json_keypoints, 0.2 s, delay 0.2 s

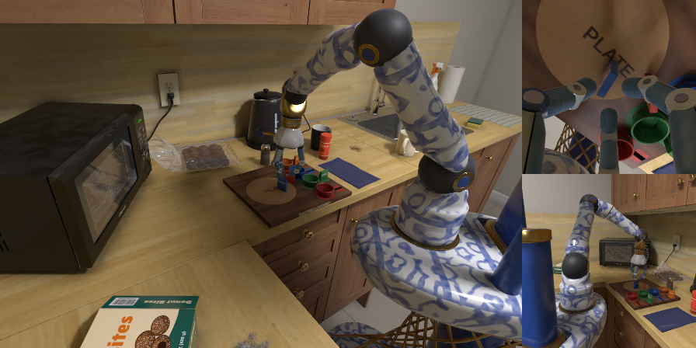R 439 -167 85, 4 5 -100, -50 -86 -7, 29, tips 0 -22 147, 19 11 146, -19 11 147. Base. Camera 363 668 543, 15 -86 -49, -98 -20 4
{"arm": {"points": [434.6, -173.4, 205.2, 451.5, -146.0, 87.1, 427.1, -187.8, 83.9], "thumb": [0.0, -22.2, 146.7], "index": [19.5, 11.1, 146.5], "middle": [-19.3, 11.0, 146.5]}, "base": [0.0, 0.0, 0.000]}

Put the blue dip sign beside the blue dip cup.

{"arm": {"points": [435.2, -174.0, 196.7, 451.6, -146.1, 78.6, 427.6, -188.3, 75.3], "thumb": [0.0, -22.3, 146.7], "index": [19.5, 11.2, 146.4], "middle": [-19.4, 11.1, 146.5]}, "base": [-0.1, 0.1, 0.000]}
